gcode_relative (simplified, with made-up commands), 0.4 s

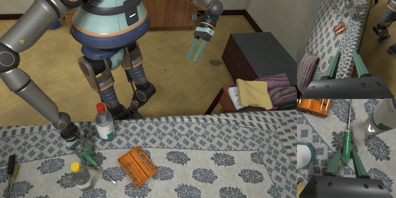R 288 -473 16, 34 2 -94, 1 -100 -2, 35. L 420 87 304, 9 -69 -72, -84 34 -43, 40. Camera 730 -609 896, -39 50 -77, 76 64 3

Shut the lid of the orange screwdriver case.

T1 G91 G1 X-0.9 Y-0.3 Z17.0 A0.0 B0.0 C0.0 S38.4
